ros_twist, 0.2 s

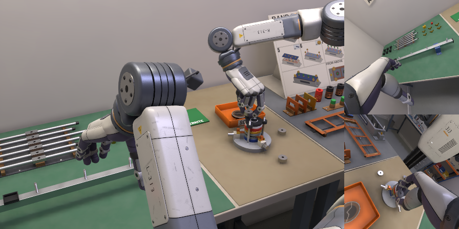R 534 -98 93, 0 0 -100, -100 -4 0, 17, tips 15 29 124, 24 62 125, 7 61 125, -10 43 56, -22 41 51. L 438 446 241, 0 0 -100, -100 0 0, 96, tips 15 12 123, 21 -106 124, 4 -106 125, -13 -107 122, -28 -104 102. Base. Camera -7 771 665, 61 -62 -50, -72 -70 -1

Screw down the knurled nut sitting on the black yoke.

right_twist: {linear: {x: -0.002, y: -0.003, z: -0.001}, angular: {x: 0.02, y: -0.03, z: -2.04}}
right_gripper: {position: 0.003}
right_thumb: {thumb_x: 0.000, thumb_y: 0.000, thumb_z: 0.000}
right_index: {index_x: 0.000, index_y: 0.000, index_z: 0.000}
right_middle: {middle_x: 0.000, middle_y: 0.000, middle_z: 0.000}
right_ring: {ring_x: 0.000, ring_y: 0.000, ring_z: 0.000}
right_little: {little_x: 0.000, little_y: 0.000, little_z: 0.000}
left_twist: {linear: {x: 0.000, y: 0.000, z: 0.000}, angular: {x: 0.00, y: 0.00, z: 0.00}}
left_gripper: {position: 0.096}
left_thumb: {thumb_x: 0.000, thumb_y: 0.000, thumb_z: 0.000}
left_index: {index_x: 0.000, index_y: 0.000, index_z: 0.000}
left_middle: {middle_x: 0.000, middle_y: 0.000, middle_z: 0.000}
left_ring: {ring_x: 0.000, ring_y: 0.000, ring_z: 0.000}
left_little: {little_x: 0.000, little_y: 0.000, little_z: 0.000}
cmd_vel: {linear: {x: 0.000, y: 0.000}, angular: {z: 0.00}}
